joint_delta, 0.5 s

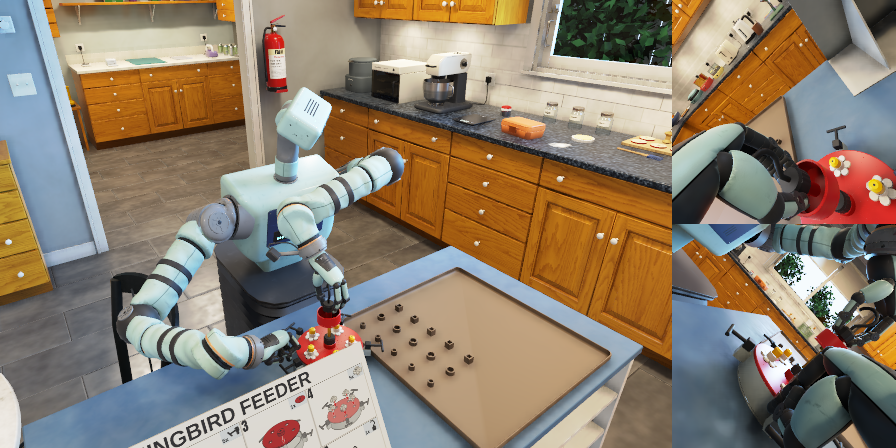R joints 42 61 -14 95 -86 98 83, 483 -231 42, -4 42 -91, -8 90 42, 0, tips 18 37 68, 15 38 104, 5 37 63. L joints 135 15 -90 79 122 -110 145, 497 -132 150, 0 0 -100, -94 -34 0, 17, tips 13 -22 104, 19 -53 105, 5 -50 105. Torso joints 157. Base. Camera 1172 -576 752, -74 50 -45, 57 82 -1

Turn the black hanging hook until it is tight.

R506507492489506522471500t501500500i500502500m500500500 L462488558484487427527485t501478492i498512495m500509496 B500500500
